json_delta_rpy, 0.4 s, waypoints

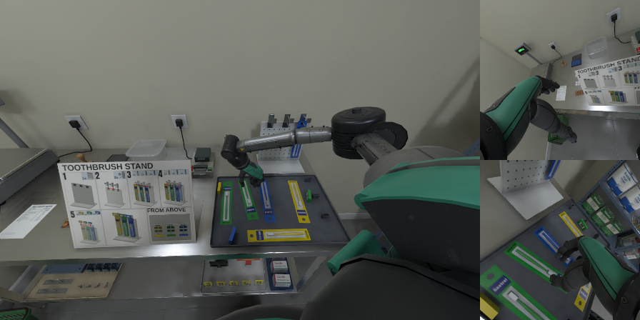R 450 -318 97, 5 14 -99, -28 -95 -15, 35, tips 16 22 124, 24 72 125, 7 72 125, -10 40 66, -21 39 60. L 459 292 485, 0 1 -100, -100 0 0, 96, tips 15 12 123, 21 -106 124, 4 -106 125, -13 -107 122, -28 -104 102. Base. Head -31 39. Camera 74 -45 602, 66 -41 -63, -52 -85 0

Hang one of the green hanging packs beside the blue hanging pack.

{"right": {"position": {"x": -4.8, "y": 3.7, "z": -57.1}, "rotation": {"roll": -8.3, "pitch": 2.3, "yaw": -3.6}, "thumb": {"thumb_x": -0.1, "thumb_y": 0.1, "thumb_z": 0.0}, "middle": {"middle_x": 0.0, "middle_y": 0.1, "middle_z": 0.0}, "ring": {"ring_x": 0.0, "ring_y": 0.1, "ring_z": 0.1}, "little": {"little_x": 0.2, "little_y": 0.0, "little_z": 0.0}}, "left": {"position": {"x": 0.2, "y": -0.1, "z": -0.1}, "rotation": {"roll": -0.1, "pitch": 0.0, "yaw": 0.0}}}
